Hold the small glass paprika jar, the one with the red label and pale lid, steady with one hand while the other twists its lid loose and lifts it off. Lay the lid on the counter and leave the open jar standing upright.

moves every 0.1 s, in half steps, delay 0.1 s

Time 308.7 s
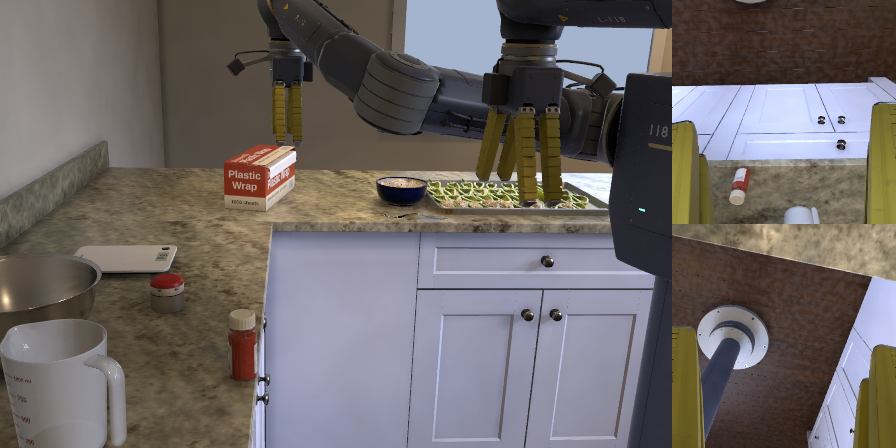C516 R479546563500600500485500599110e523517495 L557543454500600500515500401110e605488382

hold
R500500500500502500500 L500512500506494498500
R500500500500506500500 L498532501514484496500
R499502488500510500500 L494560502523470494500
R496504468500514500500 L489582505533458493500
R493508442500516500500e524506465 L483594507541450491500
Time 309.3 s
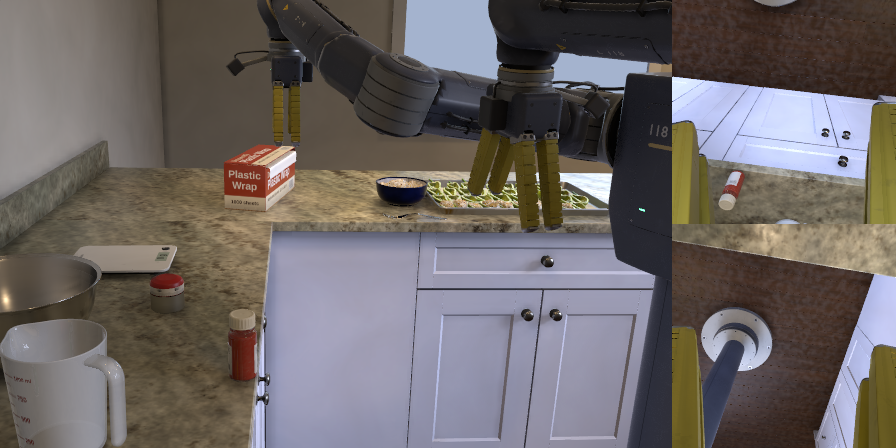C516 R478546560500600500492500600110e523519494 L556554455502599515534514407110e604503375

R489512418500518500500e533510452 L475596507543448491500
R488516408500518500500 L463592510543448491500
R486520407500518500460 L454586512543448491470
R486524407500516500460e532534456 L445582512543448491500
R488526406500516500460e536524457 L438576514541448491500
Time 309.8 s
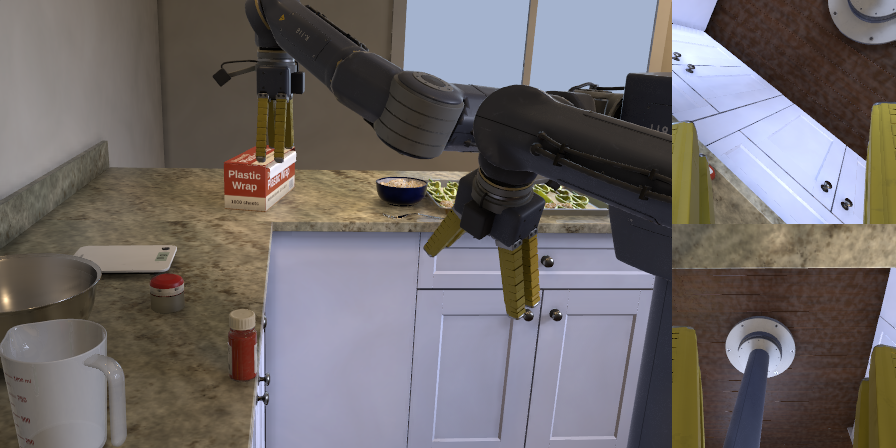C516 R475551538500600501508499600110e532525482 L546577457496586551573538442110e608540366

R488530408498518501500e535526460 L430568516541448491500
R489536410498518501460e531538467 L422560517542448493500
R487540412498518501466e529540470 L415554516542446493500
R488544414500516500500e528540472 L412548519542446493500
R488546416500516500500 L408540520542446493500
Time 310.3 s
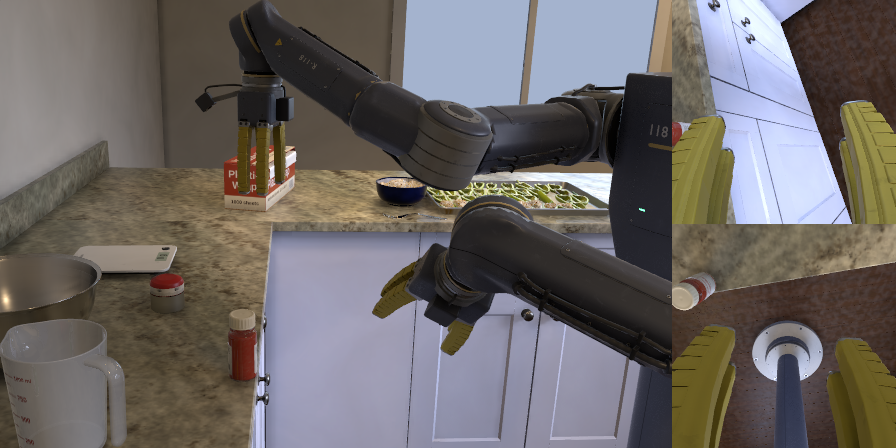C516 R472560514500600501523499597066e540534473 L526592462473564572591541497080e612570371

R489552418498516501500 L406536519542446493500
R489556420498518501500e521552486 L404530519542448493500
R490560424498518501500e520554489 L402526520542448493500
R491562426498518501500 L400520520542446493500
R490566430498516501500e515564500 L400516520542446493500e488582588
